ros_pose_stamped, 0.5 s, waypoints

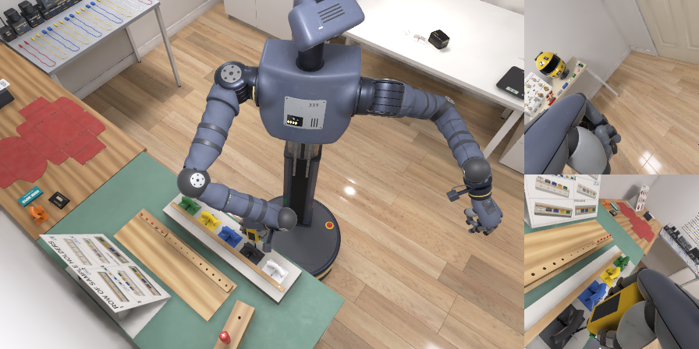R 360 -135 204, -4 -8 -100, -24 -97 8, 35, tips 12 17 124, 22 67 126, 4 68 126, -13 67 122, -28 87 110. L 299 567 343, 1 0 -100, -75 -67 0, 0, tips 21 -44 80, 18 -47 124, 6 -44 74, -10 -40 66, -22 -38 60. Base. Camera 897 37 1444, -53 -12 -84, -17 98 -3
right_pose: {position: {x: 0.3602, y: -0.1348, z: 0.2039}, orientation: {x: 0.992, y: -0.120, z: -0.013, w: 0.040}}
right_gripper: {position: 0.0354}
right_thumb: {thumb_x: 0.0124, thumb_y: 0.0173, thumb_z: 0.1238}
right_index: {index_x: 0.0218, index_y: 0.0671, index_z: 0.1255}
right_middle: {middle_x: 0.0040, middle_y: 0.0683, middle_z: 0.1257}
right_ring: {ring_x: -0.0128, ring_y: 0.0667, ring_z: 0.1218}
right_little: {little_x: -0.0278, little_y: 0.0866, little_z: 0.1100}
left_pose: {position: {x: 0.2990, y: 0.5665, z: 0.3432}, orientation: {x: -0.913, y: 0.409, z: -0.004, w: 0.001}}
left_gripper: {position: 0.0000}
left_thumb: {thumb_x: 0.0208, thumb_y: -0.0441, thumb_z: 0.0803}
left_index: {index_x: 0.0176, index_y: -0.0468, index_z: 0.1242}
left_middle: {middle_x: 0.0061, middle_y: -0.0436, middle_z: 0.0745}
left_ring: {ring_x: -0.0095, ring_y: -0.0404, ring_z: 0.0663}
left_little: {little_x: -0.0224, little_y: -0.0385, little_z: 0.0598}
base: {forward: 0.0000, left: 0.0000, turn_left: 0.000}

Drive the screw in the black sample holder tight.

right_pose: {position: {x: 0.3607, y: -0.1358, z: 0.1885}, orientation: {x: 0.992, y: -0.121, z: -0.012, w: 0.037}}
right_gripper: {position: 0.0204}
right_thumb: {thumb_x: 0.0194, thumb_y: 0.0622, thumb_z: 0.1068}
right_index: {index_x: 0.0198, index_y: 0.0435, index_z: 0.1165}
right_middle: {middle_x: 0.0047, middle_y: 0.0535, middle_z: 0.1205}
right_ring: {ring_x: -0.0120, ring_y: 0.0600, ring_z: 0.1197}
right_little: {little_x: -0.0278, little_y: 0.0871, little_z: 0.1100}
left_pose: {position: {x: 0.3013, y: 0.5656, z: 0.3433}, orientation: {x: -0.913, y: 0.409, z: -0.002, w: 0.001}}
left_thumb: {thumb_x: 0.0216, thumb_y: -0.0444, thumb_z: 0.0804}
left_index: {index_x: 0.0169, index_y: -0.0486, index_z: 0.1252}
left_middle: {middle_x: 0.0060, middle_y: -0.0432, middle_z: 0.0740}
left_ring: {ring_x: -0.0097, ring_y: -0.0398, ring_z: 0.0667}
left_little: {little_x: -0.0225, little_y: -0.0389, little_z: 0.0603}
